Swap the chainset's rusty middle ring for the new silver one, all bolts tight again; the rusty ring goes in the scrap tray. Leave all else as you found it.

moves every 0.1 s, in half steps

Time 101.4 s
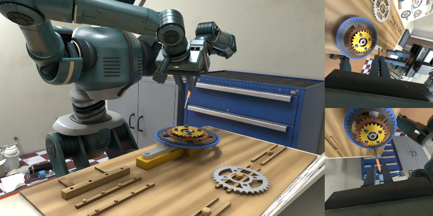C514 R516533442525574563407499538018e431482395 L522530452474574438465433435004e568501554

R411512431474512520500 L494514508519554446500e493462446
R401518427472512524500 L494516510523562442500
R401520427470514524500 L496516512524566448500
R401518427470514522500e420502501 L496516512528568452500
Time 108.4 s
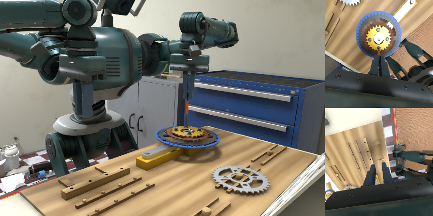C514 R458543397500600500426500567018e383494397 L521541454500600500402500521004e559492519

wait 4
L500502500
L500504500
L500506500
L500506500
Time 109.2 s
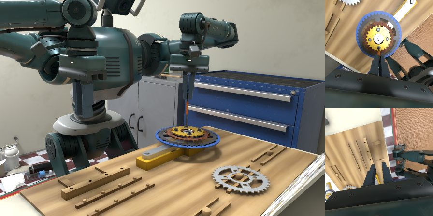C514 R458543397500600500426500567018e383494397 L521542454500600500402500521004e559492519

hold
L500500500
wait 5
L498500500500450500500
L498500500500402500500e494482502
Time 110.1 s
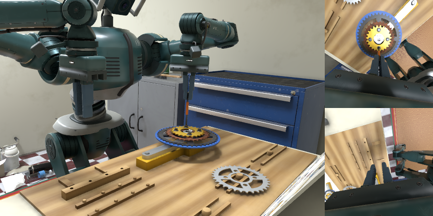C514 R458543397500600500426500567018e383494397 L521542454500600500400500509004e559492519

L498500500500380500500
L498500500500378500500e492474504
L498500500500376500500
L498500500502378500500e490472502
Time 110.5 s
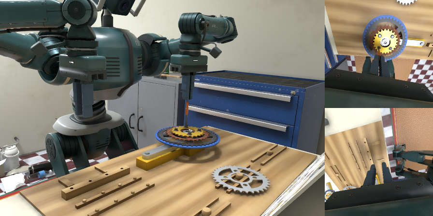C514 R458542397500600500426500567018e383494397 L520542454500600499429500429004e558487520

L498500500502378500500
L498500500502378500500e488472502
L500500500502378500500
L500500498502378500500e486470502
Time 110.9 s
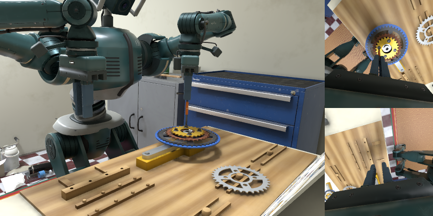C514 R458543397500600500426500567018e383494397 L520542454500600499509499400004e555481520

L500500500502378500500
L500502500502378500500e482468502
L500502500502378500500
L502502500502376500500e480468502
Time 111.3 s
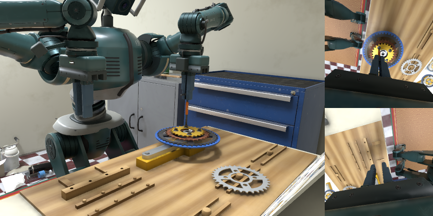C514 R457543397500600500426500567018e383494397 L520542453500600500583499444004e552475521

L502502502502378500500
L502502502502378502500e476466502
L500502502502378500500
L500502502502378500500e470466500
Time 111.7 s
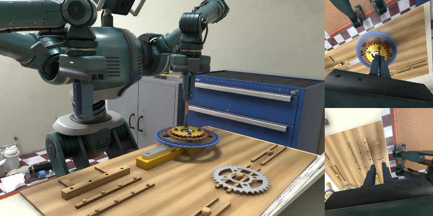C514 R458543397500600500426500567018e383494397 L521542453500600499596500529004e547468521

L500502504502380500500
L500502504502380502500e466466500
L498502504502378502500e476476500
L498502504502378502500e486486498
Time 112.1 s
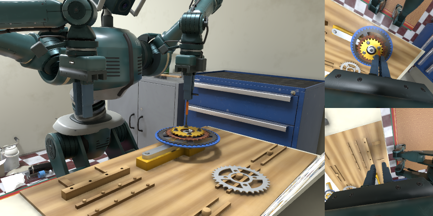C514 R458543397500600500426500567018e383494397 L521542454500600499538501592004e541461522

L498502504502378502500e496496498
L498502502502386502500e502504500
L498502502502428502500
L498502502502472502500
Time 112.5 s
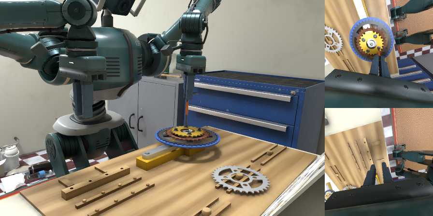C514 R458543397500600500426500567018e383494397 L521542454500600500465501594004e540460522

hold
hold
L498502502500510500500
L498500502500518500500
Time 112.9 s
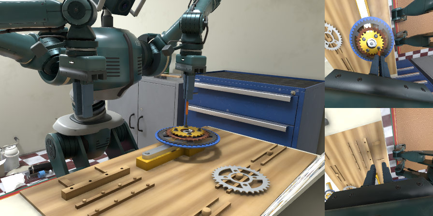C514 R458543397500600500426500567018e383494397 L521542454500600499464501593004e540460522

L498490500502516502500
L498478500502514502500
L498480494502548502500
L500490488498590500500
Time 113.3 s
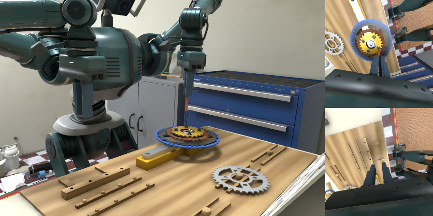C514 R457543397500600500426500567018e383494397 L521538454500600500483500599004e542462523

L500500484500612500500e528534486
L500500484498614500500e522532484
L498500484498614500500e520534484
L500500484500614500500e518536484
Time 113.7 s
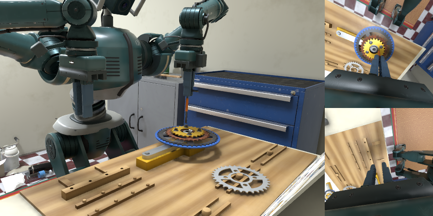C514 R457543397500600500426500567018e383494397 L520539451500600500560500580004e547469520

L500500484500614500500e516534482
L498500484500616500500e514532482
L498500484498616500500e512530484
L498500484498616500500e508530484
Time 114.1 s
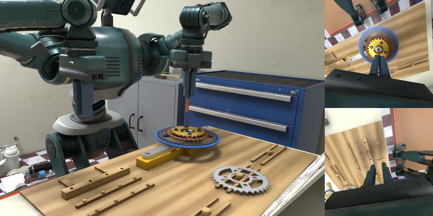C514 R458543397500600500426500567018e383494397 L520538447500600500600500509004e550476516

L500500486500616500500e508530484
L498500486500616500500e506530482
L498500484498616500500e504526482
L498500484498614498500e502526482
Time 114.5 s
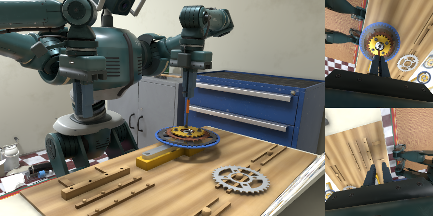C514 R458543397500600500426500567018e383494397 L520538444500600500573500432004e552482513

L498500484500614498500e500524482
L498502484500616500500e500524482
L500500486500616500500e500522484
L498500486500616500500e500522486
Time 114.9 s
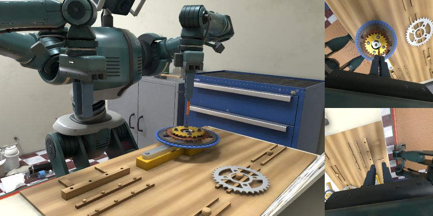C514 R458543397500600500426500567018e383494397 L520538441500600500499500400004e552487509

L498500484500616500500e498522486
L498500484500608500500e496518486
L500504490500570500500
L500506498
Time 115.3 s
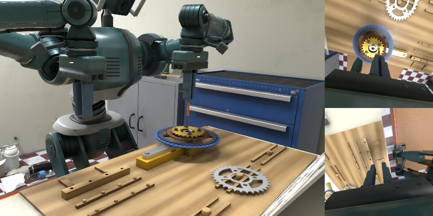C514 R458543397500600500426500567018e383494397 L519539438500600500434500425004e551491506

hold
hold
hold
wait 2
L502502498
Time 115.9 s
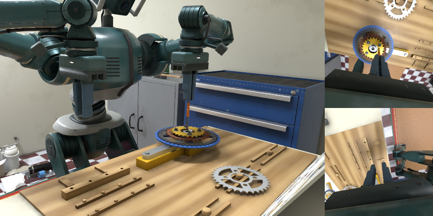C514 R458543397500600500426500567018e383494397 L519539438500600500433500426004e551491506

L504504494
L506506492498498500500
L506508492
L506508496
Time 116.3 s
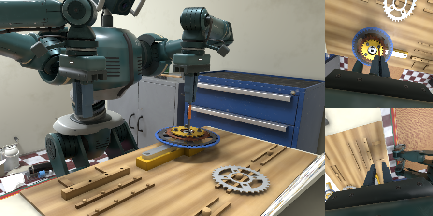C514 R458543397500600500426500567018e383494397 L521541437500600499434500425004e552492506

L502506498
L502506498
L500506500
L500506500
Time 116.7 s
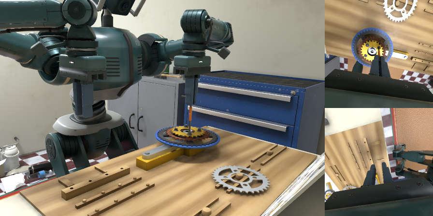C514 R458543397500600500426500567018e383494397 L521542437501600499434500425004e552493505

hold
hold
L498502500500452500500
L498502498500404500500e494484500
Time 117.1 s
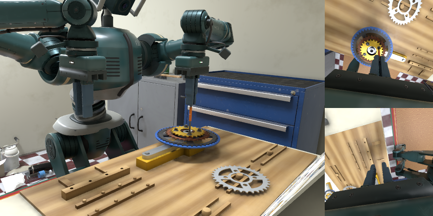C514 R458543397500600500426500567018e383494397 L521542436501600499452500412004e552493505

L498502498500380500500
L500502498500378502500e492480498
L500502500500380502500
L500502500502380500500e492482500
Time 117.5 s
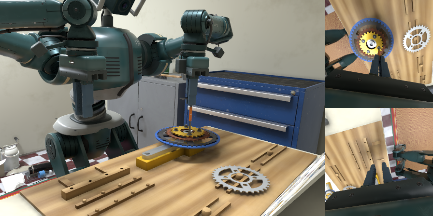C514 R458543397500600500426500567018e383494397 L521542436501600499536499407004e550489506

L500502500502380500500
L500502500502380500500e490478500
L500502500500380500500
L500502500502380500500e490480502
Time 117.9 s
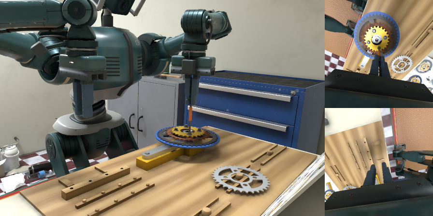C514 R458543397500600500426500567018e383494397 L521542436501600500595499467004e548484506

L500502500502380502500
L500502502502380502500e488476504
L500502502500380500500
L498502502502380500500e486474502
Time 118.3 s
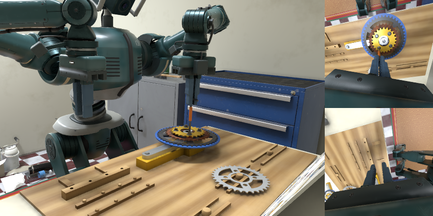C514 R458543397500600500426500567018e383494397 L522542436500600500586500551004e546479507

L498502502502380502500
L498502504502380502500e484472504
L498502504502380502500
L496504502502380502500e478472502
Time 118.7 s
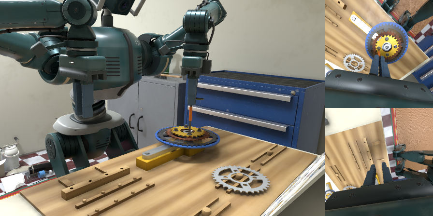C514 R458543397500600500426500567018e383494397 L522542436500600500516500599004e543474508

L496504502502380500500
L496504502502380500500e474470502
L496504504502380502500
L496504504502388502500e472474500
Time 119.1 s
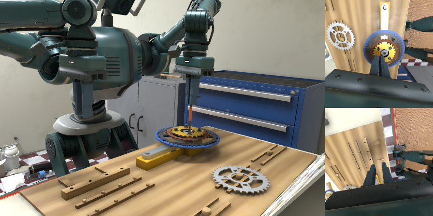C514 R458543397500600500426500567018e383494397 L522542436500600499435501576004e538467508

L496504502502428500500
L496504502502472500500
L498504502
hold
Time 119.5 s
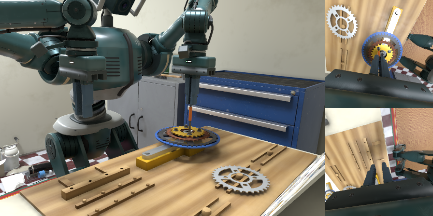C514 R458543397500600500426500567018e383494397 L522542436500600499420501560004e535465508

L498504502502504502500
L498504502502512502500
L498502502502518502500
L498490502
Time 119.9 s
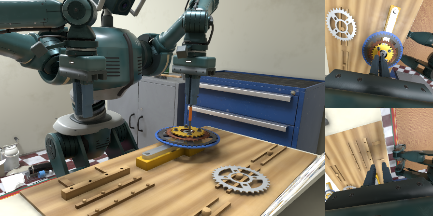C514 R458543397500600500426500567018e383494397 L522542436500600499425501566004e535465508

L498478502502514502500
L494478504500550500500
L492490506498592500500e520514506
L492500508500614500500e524520504
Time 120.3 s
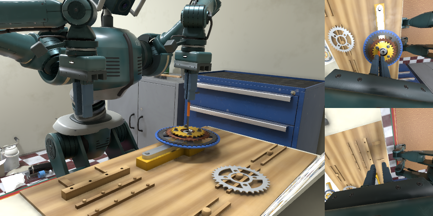C514 R458543397500600500426500567018e383494397 L520539437500600499460500592004e538467509

L492500508500618500500e526522504
L490500508498620500500e526524502
L492500508498620500500e524526504
L492500508500618498500e522526502
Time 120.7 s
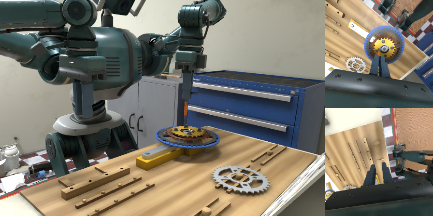C514 R458543397500600500426500567018e383494397 L518539439500600499544501590004e543472510

L490500508500616498500e520526500
L490500508500618500500e518524500
L490500510500618500500e518526500
L492500508500618500500e516524500
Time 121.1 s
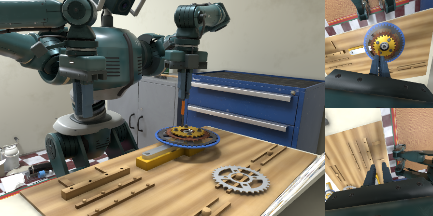C514 R458543397500600500426500567018e383494397 L516538441500600499597500526004e547477510

L492500508500618500500e514524498
L490500508500618500500e512524498
L490500508500618500500e512524498
L492500508500618498500e512522500
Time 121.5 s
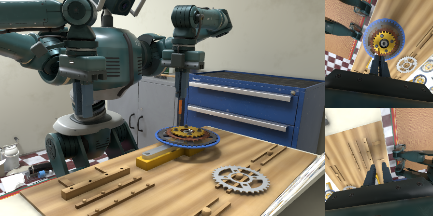C514 R458543397500600500426500567018e383494397 L514538443500600500583500444004e550482509

L492500508500618498500e510522498
L490500508500618500500e510522498
L490500508500620500500e508522496
L490500508500618500500e508520498
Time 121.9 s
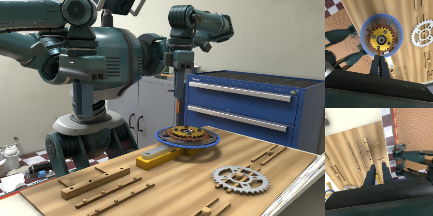C514 R458543397500600500426500567018e383494397 L512539444500600500512500401004e552487509

L490500508500618500500e506518498
L490500508500618500500
L492500508500610498500
L494504506500572500500
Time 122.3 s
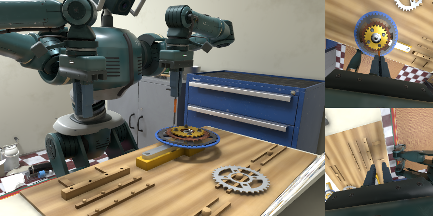C514 R458543397500600500426500567018e383494397 L510539446501600500437500423004e553491508

L498504502500528500500
L500504500
hold
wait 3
L502502498
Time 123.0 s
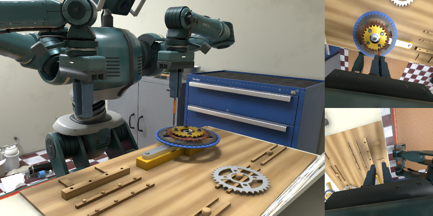C514 R458543397500600500426500567018e383494397 L510539446500600500433500426004e553492508

L504504496
L506506494498500498500
L506508494
L504508496
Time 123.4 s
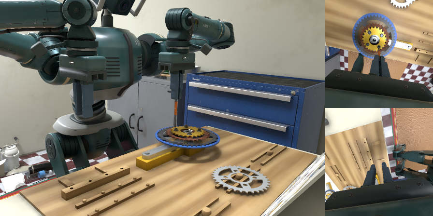C514 R458543397500600500426500567018e383494397 L511540445501600499433500426004e553493508

L504508496
L502506498
L500506500
L498506500
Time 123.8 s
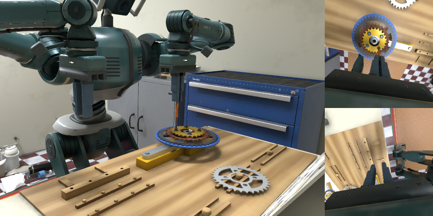C514 R458543397500600500426500567018e383494397 L512542445502600499433500426004e553494507

hold
hold
L500500500
hold
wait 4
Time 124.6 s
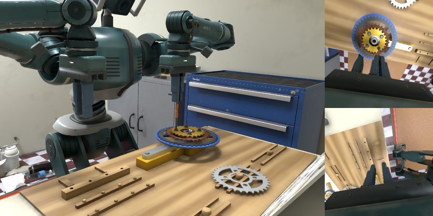C514 R458543397500600500426500567018e383494397 L512542445502600499433500426004e553494507

L498500500500452500500
L498500500500404500500
L498500500500384500500e492478500
L498500498500380500500
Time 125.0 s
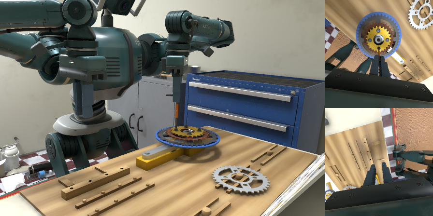C514 R458543397500600500426500567018e383494397 L512542445502600500491500400004e553492507

L498500498500380500500
L500500500500382500500e492478502
L500500500500380502500
L500500500500380502500e492476504
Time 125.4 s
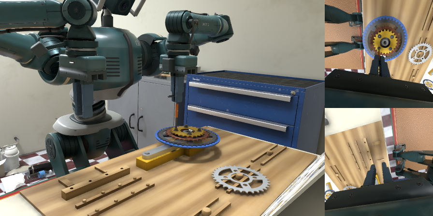C514 R458543397500600500426500567018e383494397 L512542444502600501570499429004e551487508

L500500500502380502500
L500500500502382500500e490476504
L500500500502382500500
L500502502500382500500e490474506
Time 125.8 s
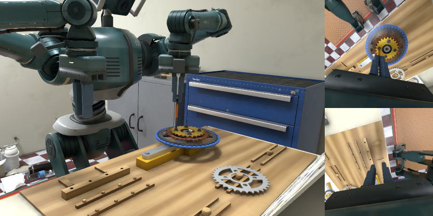C514 R458543397500600500426500567018e383494397 L512542444500600502600499506004e549482509

L500502502500382502500
L500502502502382502500e488472508
L498502502502380502500
L498502502502382502500
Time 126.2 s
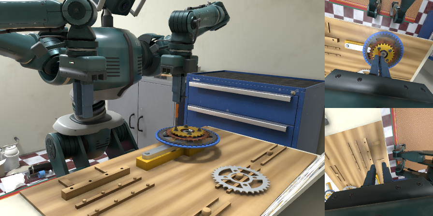C514 R458543397500600500426500567018e383494397 L512542444499600501561500580004e547476510

L498502504502382502500e484470508
L498502502502382502500
L496502502502382502500e476464508
L496502502502382502500
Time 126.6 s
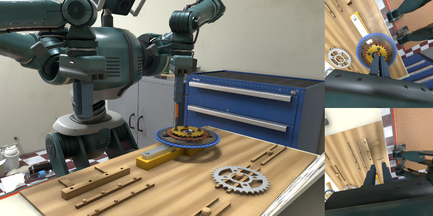C514 R458543397500600500426500567018e383494397 L512542444498600499479500598004e542469512

L496502502500382500500
L496502502502390500500e468466504
L498502502502430502500
L498502502502474502500
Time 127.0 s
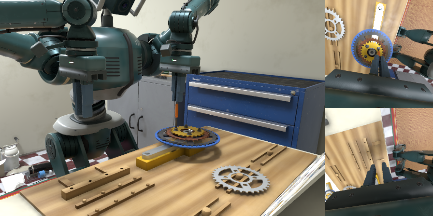C514 R457543397500600500426500567018e383494397 L512542445499600498426500567004e537463513

hold
hold
L498502502500510500500
L498500502500516500500
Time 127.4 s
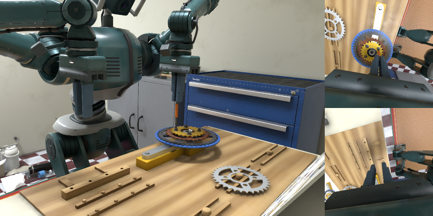C514 R458543397500600500426500567018e383494397 L512542445499600497428501569004e537463513

L498490502502514502500
L500478502502514502500
L504478502500548500500
L512490500498590498500e528524504
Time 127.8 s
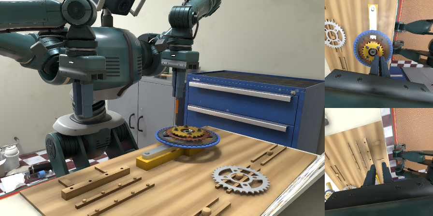C514 R457543397500600500426500567018e383494397 L512538445499600498448501586004e539464514

L516500500498612498500e532532500
L514500500498616498500e532534500
L514498502498616498500e530534500
L514500502498616498500e526532500
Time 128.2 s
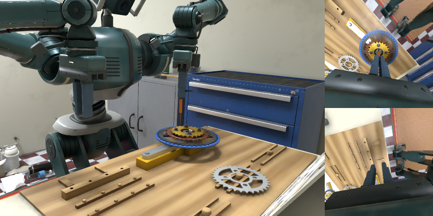C514 R458543397500600500426500567018e383494397 L516538445499600498529502596004e545471514

L514500502498616498500e524532500
L514500500498616496500e522532500
L514500500498616496500e520532500
L514500502500616496500e518530500
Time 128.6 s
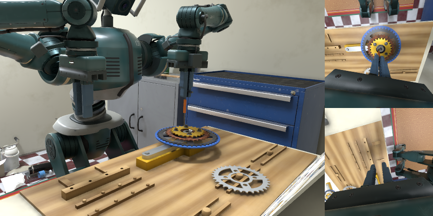C514 R458543397500600500426500567018e383494397 L518538446500600498591501542004e550477515

L514500502500618498500e518528500
L514500502500616498500e516526500
L514500502500616498500e514526500
L514500502500616496500e512526500
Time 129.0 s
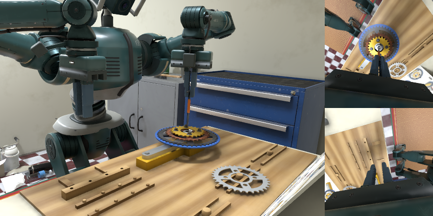C514 R458543397500600500426500567018e383494397 L521538446500600499592500460004e554483515

L514500502500616496500e512524502
L514500502500618498500e510522500
L514500502500618498500e510522502
L512502502500616498500e508520500
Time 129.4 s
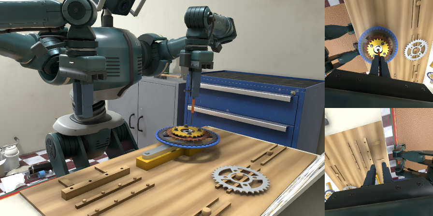C514 R458543397500600500426500567018e383494397 L524538447500600498531498405004e556488515

L512500502500616496500e508520500
L514500502500618496500e508520500
L514500502502618496500e508520502
L512500502502608498500e506516502
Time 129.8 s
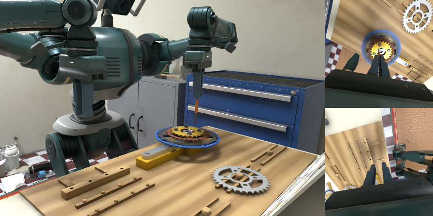C514 R458543397500600500426500567018e383494397 L527538447502600499450500414004e558492516

L508502500500568498500e504510502
L504506500500526500500
L500504500
L500502500500500500500
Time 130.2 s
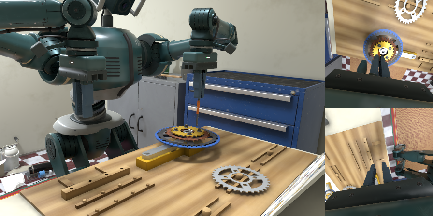C514 R458543397500600500426500567018e383494397 L528539447502600498433500426004e558494516

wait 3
L500500498
L504504496
L506506494498502498500
L508506492
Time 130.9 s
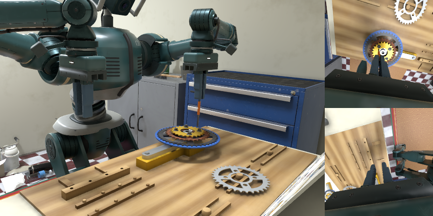C514 R458543397500600500426500567018e383494397 L528540446502600498433500426004e558494516

L506506494
L502508496
L500508498
L500506500
